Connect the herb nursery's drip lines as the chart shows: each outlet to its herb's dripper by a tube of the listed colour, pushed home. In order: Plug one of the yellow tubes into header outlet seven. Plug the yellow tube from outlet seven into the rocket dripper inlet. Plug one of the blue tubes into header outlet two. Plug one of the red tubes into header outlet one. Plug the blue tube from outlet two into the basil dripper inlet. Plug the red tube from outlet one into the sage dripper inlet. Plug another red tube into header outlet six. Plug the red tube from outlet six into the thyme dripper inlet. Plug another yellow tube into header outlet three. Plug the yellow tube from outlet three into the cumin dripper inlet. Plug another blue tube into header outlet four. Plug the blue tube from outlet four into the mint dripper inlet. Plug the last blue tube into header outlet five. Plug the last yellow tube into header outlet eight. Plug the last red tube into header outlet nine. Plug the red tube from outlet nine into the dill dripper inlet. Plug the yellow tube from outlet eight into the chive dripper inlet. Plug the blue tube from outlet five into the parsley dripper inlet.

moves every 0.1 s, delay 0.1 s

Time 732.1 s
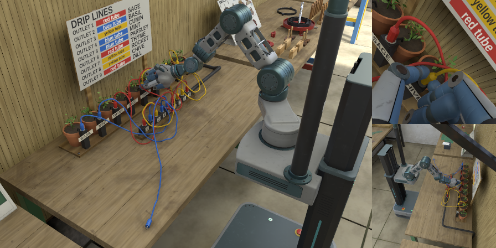C535 R448695615414546521525504597004t500477660i483500623m500499646r523500594e544608582

hold
hold
hold
R501503500501500502500
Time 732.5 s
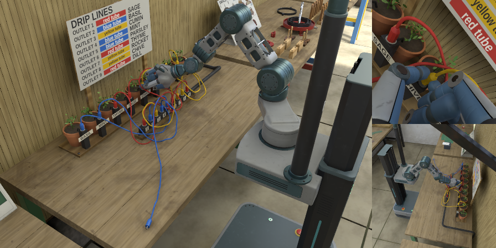C535 R448695614414546521526504597004t500477659i483500623m500500647r523500594e544608582

R502505500501500504500
R503506500500500504500
R502506500499500503500
R500506501496500499500
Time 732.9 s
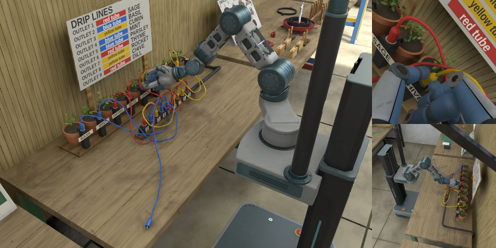C535 R449695614412541522526505597004t500477659i483500623m500500647r523500594e544610583

R499506502495499494500
R498506501498499490500
R497506499503500490500
R499507498506500495500
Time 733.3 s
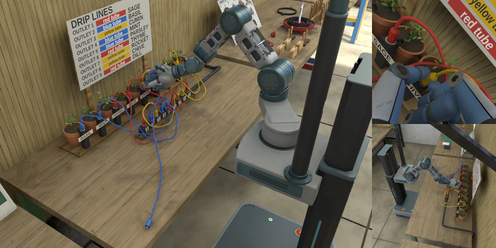C535 R448695614413546519525508596004t500477659i483500623m500500647r523500594e544609583

R501508498507500501500
R502510499502500503500
R502510501498500501500
R501509501497500500500
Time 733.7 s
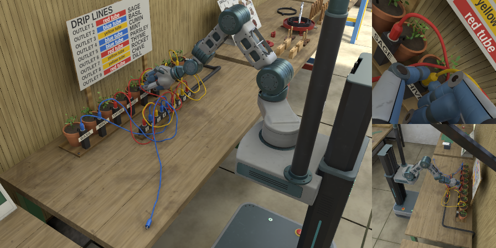C535 R448696614414545522526501597004t500478659i483500623m500501647r523500594e543609582

R501508501
R501504501
R501500501
R500500501
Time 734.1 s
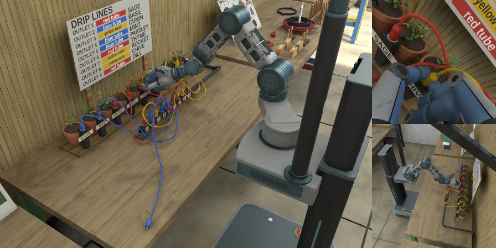C535 R448696614413545521525504597004t500478659i483500623m500501647r523500594e543610583

R500500501
hold
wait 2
Rt500493498m500493497
hold
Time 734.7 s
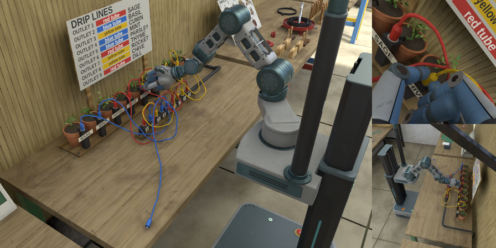C535 R448696614414546521525504597004t500478659i483500623m500501647r523500594e543609582

Rt500493498m500494498
Rt500493497m500493497
Rt500491498m500492495
Rt500486501m500491493
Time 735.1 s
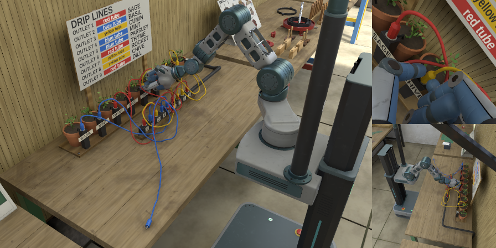C535 R449696615414546521526504596009t500468656i483500622m500496646r523500594e543609582

Rt500487502m500490491
Rt500492502
Rt500497501m500490491
hold
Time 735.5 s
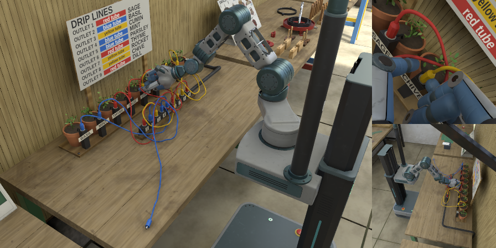C535 R449696615414546522526504596021t500455658i483500622m500495645r523500594e543609583

hold
R506497495
R515495492
R524491490m500491492
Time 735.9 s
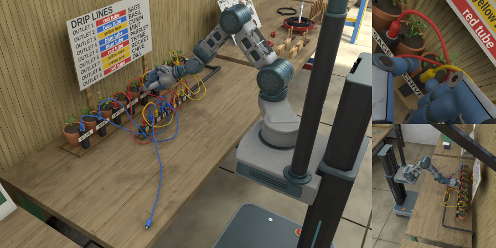C535 R450696614414546521526504597020t500455658i483500622m500493644r523500594e544609582

R531487491t500502500m500497497
R535479488t500503500m500499499e537481486
R537471483
R538467479500499499500t500502500
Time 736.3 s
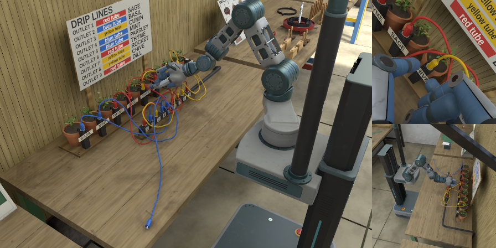C535 R464689609414546521526504597019t500457658i483500622m500494645r523500594e555602578

R537468476499497498500
R533472469499493497500
R529478461499488495500
R523486454499484494500
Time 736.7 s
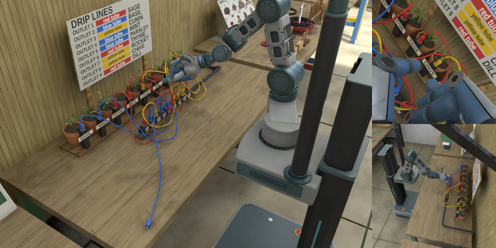C535 R479676598414548516520503598017t500458658i483500622m500495645r523500594e574592567

R518492449498481492500
R514496447498479491500
R511498446498479491500
R507499446498479491500
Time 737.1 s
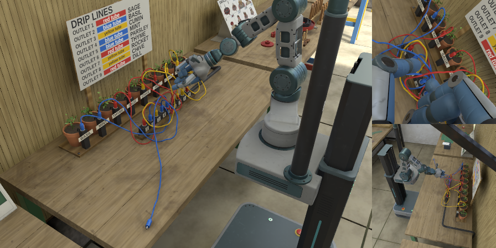C535 R486674576419558492494504600017t500458658i483500622m500495645r523500594e586589559

R504501445498479491500
R499504445498480492500
R495505445498480492500
R491507446498481492500
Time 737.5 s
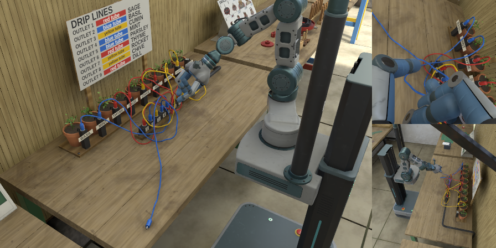C535 R488675552432566469467509594017t500458658i483500622m500495645r523500594e586589557

R487508447498482492500e471504505
R485510447499483493500e465504503
R486510448499483493500
R484510448498483493500
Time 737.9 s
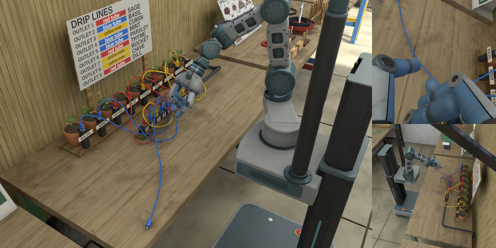C535 R484678530450572453445515582017t500458658i483500622m500495645r523500594e574590558

R484510448498484493500
R485510448499484494500
R485512447499484494500
R486514448499485494500
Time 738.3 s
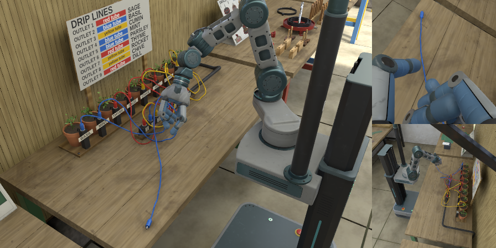C535 R478683507470576442429523566017t500458658i483500622m500495645r523500594e555592556

R486515448498486494500
R487515448498486495500
R487517449499487495500
R488519449499488495500
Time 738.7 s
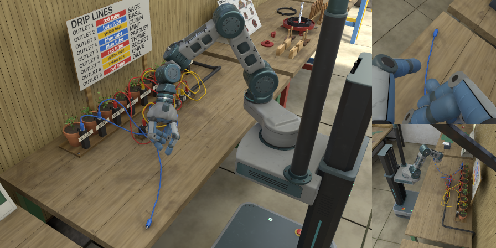C535 R472689485490576436419531550017t500458658i483500622m500495645r523500594e533598548

R489520449499488495500e456524471
R489520449499488496500e458528469
R489521451499489496500
R490526458499491496500
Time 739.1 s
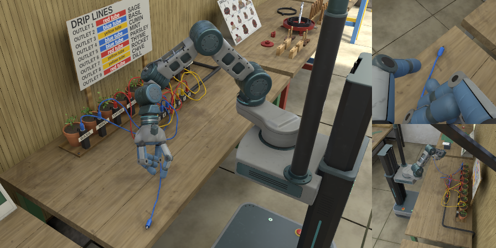C535 R468698463507576435414538534017t500458658i483500622m500495645r523500594e514608535

R493531468499493497500
R497530483
R499524495499499501500
R500514501499500501500
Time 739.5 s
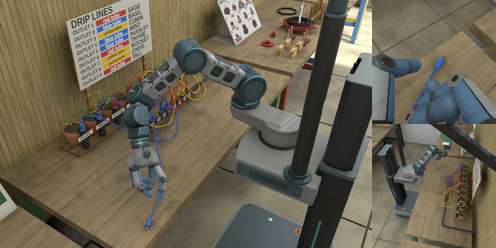C535 R466710452516575436413541526017t500458658i483500622m500495645r523500594e500619524

hold
hold
hold
hold
hold
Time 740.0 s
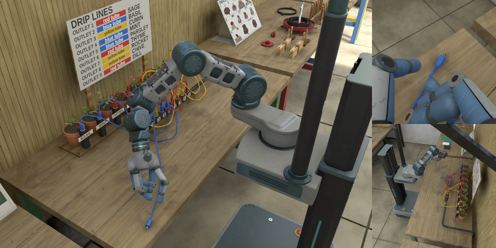C535 R466712452516575435413541526017t500458658i483500622m500495645r523500594e499621524

R497504493500499500500
R494509485500498500500
R491513476500497500500
R490515473501497500500
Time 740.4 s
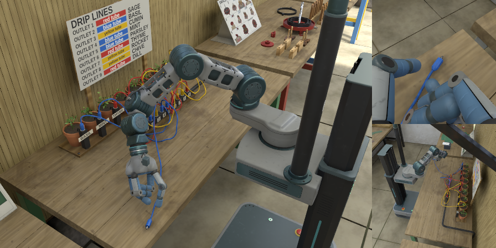C535 R464715448517575436412541524017t500458658i483500622m500495645r523500594e497623521

R492518477501497501500
R494520483500498501500
R497517491
R499512497
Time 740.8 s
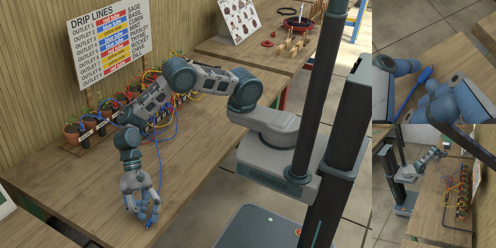C535 R461722439520575437411541521017t500458658i483500622m500495645r523500594e491631513

R500507500
hold
Rm500498498
Rm500497497
Rm500496496
Rm500495495
Rm500495495
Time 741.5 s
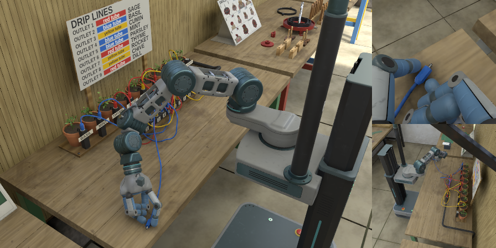C535 R461725439519575437411540521016t500458658i483500622m500494643r523500594e490633512

Rt500508503m500499500
Rm500497498
Rt500510501
Rt500514498m500496496
Rt500516497m500494495
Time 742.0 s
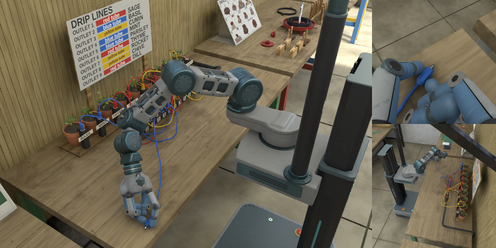C535 R461725439519575437411541521010t500465661i483500622m500494644r523500594e490633512

Rm500493494
Rm500493493
Rm500492493
Rm500491492
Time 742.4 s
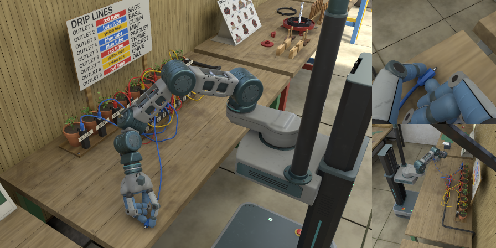C535 R462724439520574436411541520005t500470661i483500622m500494643r523500594e490633512

hold
hold
R498492500
R498480500
R499465500m500491493e509482505
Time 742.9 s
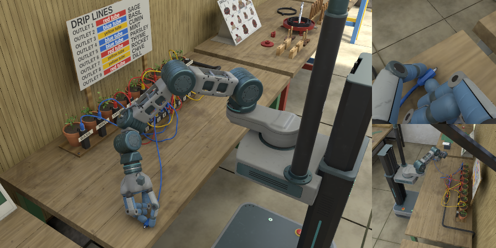C535 R461723439520575436411541521004t500471661i483500622m500494644r523500594e490632512

R501461500e510482506
R500474500
R500491500
R500499500
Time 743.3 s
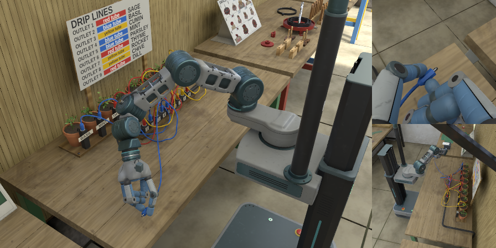C535 R461710439519575437411540521004t500471661i483500622m500494644r523500594e494625514

hold
hold
hold
hold
R500500500t500515495m500498499
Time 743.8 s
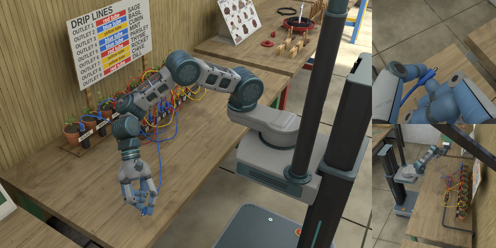C535 R461710439519575437411541521004t500471661i483500622m500494644r523500594e494625514

Rt500521492m500497498
Rt500522491m500496497
R500500500t500522490m500492494
Rt500521490
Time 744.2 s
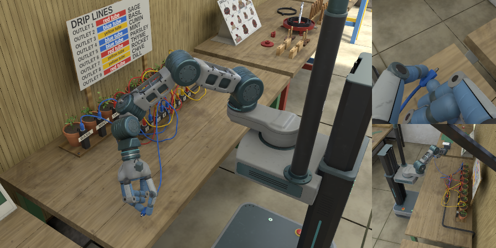C535 R461710439519575437411541521004t500475660i483500622m500498646r523500594e494625514

Rt500521490m500490493
hold
hold
hold
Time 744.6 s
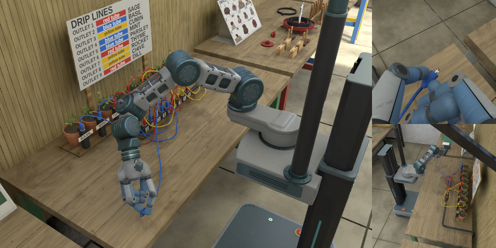C535 R461710439519575437411541521004t500478659i483500622m500500648r523500594e494625514

R501512500
R502523500
R502526500500501499500
R502522500
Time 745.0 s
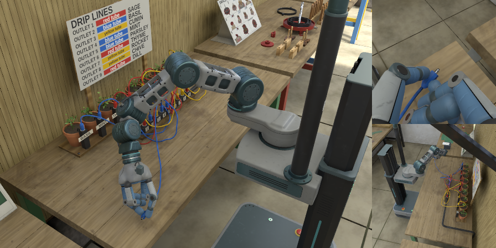C535 R462715439519575437411541521004t500478659i483500622m500500648r523500594e493628514

R501519501
R500516501
R499509500
hold
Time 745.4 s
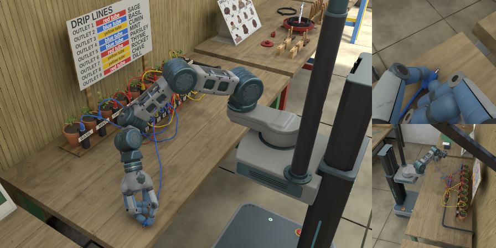C535 R462723439519575436412541522004t500478659i483500623m500500648r523500594e491632513

hold
hold
Rt500493498m500491494
hold
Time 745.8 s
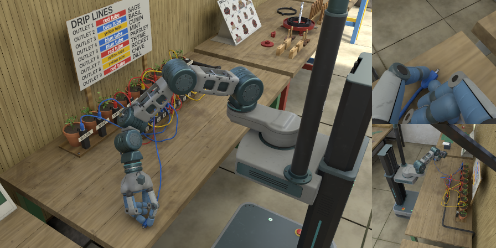C535 R462723439519575436412541522004t500478659i483500623m500500648r523500594e491632513

Rt500493498m500490493
R501500500t500493497m500491492
Rt500493497m500491493
Rt500491498
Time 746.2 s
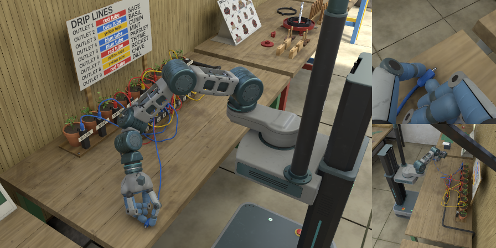C535 R462724439519575436412541522008t500468657i483500622m500494644r523500594e491633513

Rt500489501m500496498
Rt500494502m500498499
Rt500499502m500499499
hold
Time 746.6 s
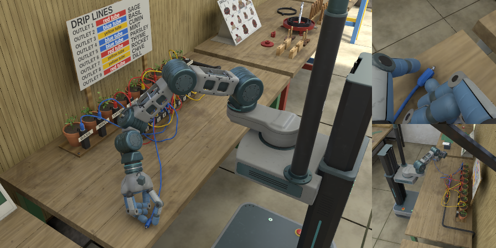C535 R462724439519575436412541522019t500456657i483500622m500494644r523500594e491633513

Rt500502500
hold
Rt500501500
hold
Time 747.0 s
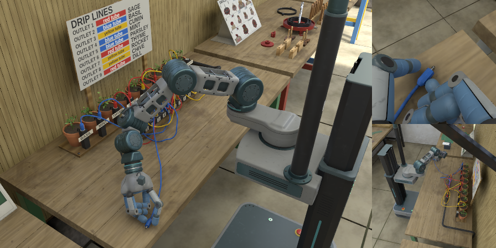C535 R462724439519575436412541522018t500458657i483500622m500495645r523500594e491633513

hold
R499503501500502500500
R498505503500504500500
hold
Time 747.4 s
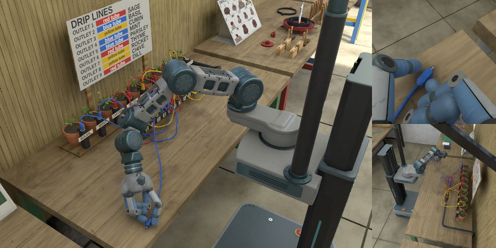C535 R462724439518575436412541523017t500459658i483500622m500495645r523500594e491633513

Rm500498499
Rm500497498
Rm500496497
Rm500495497
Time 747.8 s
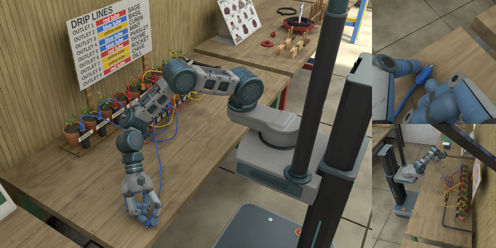C535 R462725439517575436412541525016t500459658i483500622m500494644r523500594e492632513

Rm500494496
Rm500493495
Rt500507503m500499500
Rm500497497
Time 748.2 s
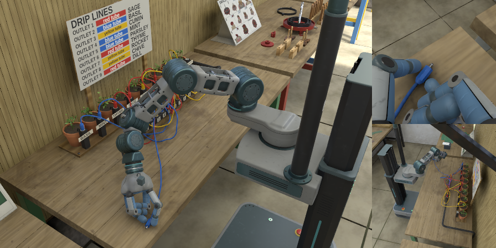C535 R461725439517575436412541525015t500459658i483500622m500493644r523500594e492632513

Rt500509502m500496496
Rt500513499m500496495
Rt500515498m500495495
Rt500516497
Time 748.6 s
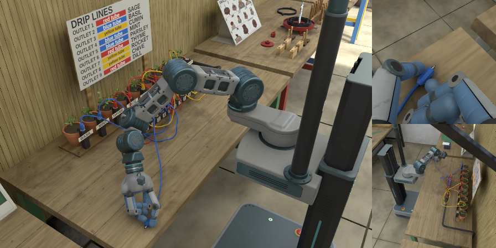C535 R462725439517575436412541524008t500467661i483500622m500494644r523500594e492632513

R498503501t500514496
R498504501501501501500m500493495
Rm500492494
hold
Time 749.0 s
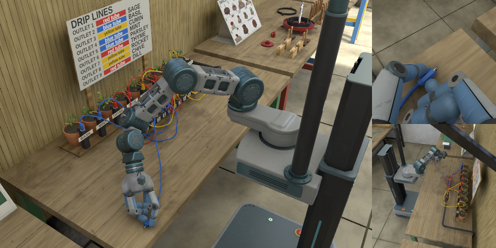C535 R462724439517574435412542524005t500471661i483500622m500494644r523500594e492632513

hold
Rm500491493
Rt500520493
Rt500522491
Rm500491492
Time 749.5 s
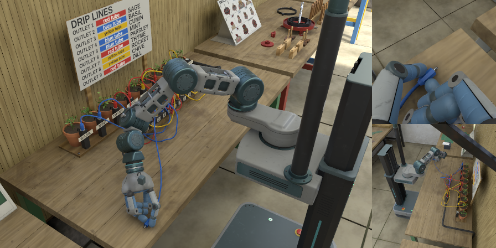C535 R462724439517574435412542524004t500471661i483500622m500494644r523500594e492632513

hold
Rt500522490m500490491
hold
hold
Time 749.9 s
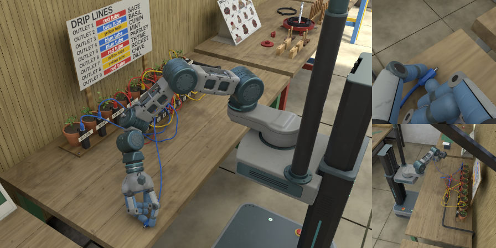C535 R462724439517574435413542524004t500472661i483500622m500495644r523500594e492632513

Rm500491492
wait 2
R497493501
R497481501m500491493
R500467500m500491494
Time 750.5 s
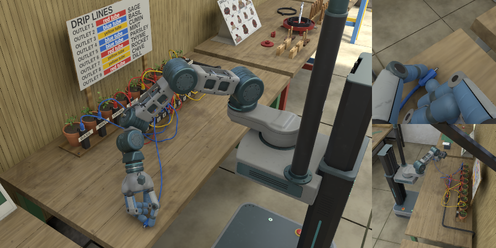C535 R462723440517575436413542525004t500473660i483500622m500496645r523500594e492632513

R501462500
R500474500
R500490499
hold
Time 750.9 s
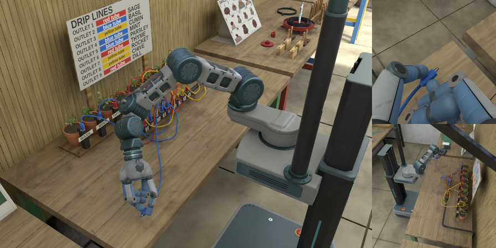C535 R461710440516575436412541526004t500474660i483500622m500497645r523500594e495623515

R500500500
hold
hold
Rt500514495m500493495
Rt500518493m500492495
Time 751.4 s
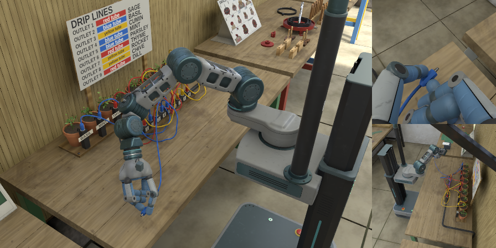C535 R461710440516575436412541525004t500474660i483500622m500497645r523500594e495623515

Rt500519492
Rt500521491
Rt500521490
Rt500521490
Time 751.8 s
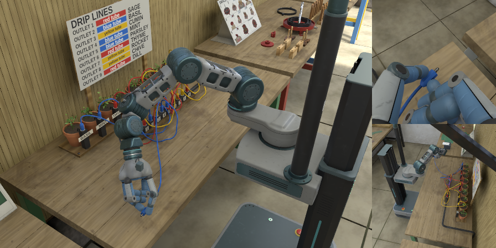C535 R461710439516575436412541525004t500475660i483500622m500498647r523500594e495623515

hold
hold
hold
R502491511502498502500
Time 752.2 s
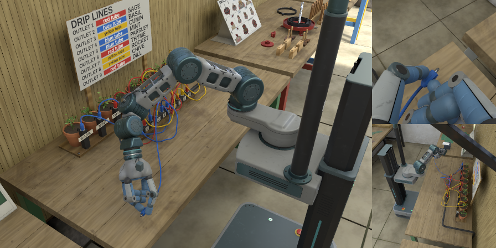C535 R461710439516575436412541525004t500476660i483500622m500499647r523500594e495623515

R504482523504495504500
R507472535507493505500
R509468541509491506500e523477522
R509465545510491506500
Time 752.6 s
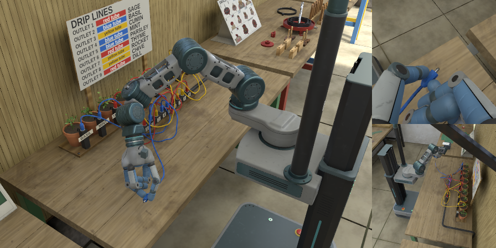C535 R463702450516580443408534522004t500476660i483500623m500499647r523500594e500617520

R510465546509490507500
R510466546510490507500
R512467546510490506500
R513468547510490506500
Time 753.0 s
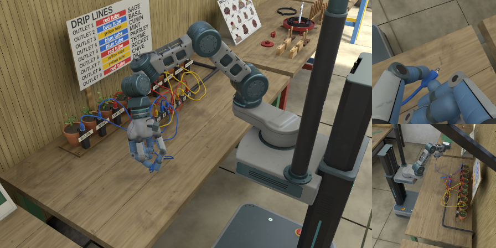C535 R467688470514589456403521512004t500476660i483500623m500499647r523500594e512607529

R514470547511489507500
R516472547511489507500
R518473547511489507500
R518474549511489507500
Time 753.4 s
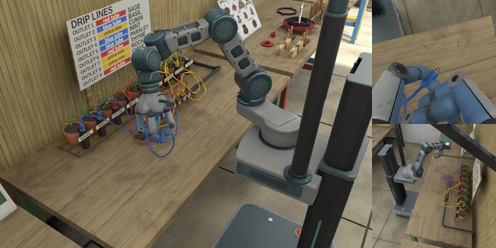C535 R473676490509595470400510500004t500476660i483500623m500499647r523500594e525599538

R519475549511489507500
R520476549511489508500
R520476548511490508500
R520475548512490508500
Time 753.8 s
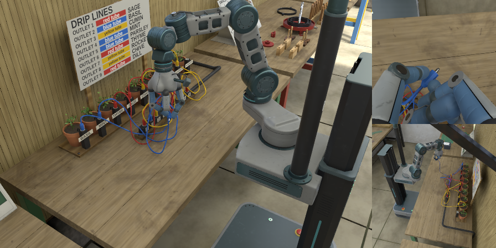C535 R481665511501599485401499485004t500477659i483500623m500499648r523500594e543593545

R519475548512489508500
R520476549512489508500
R520478550512490507500
R520481551512490507500
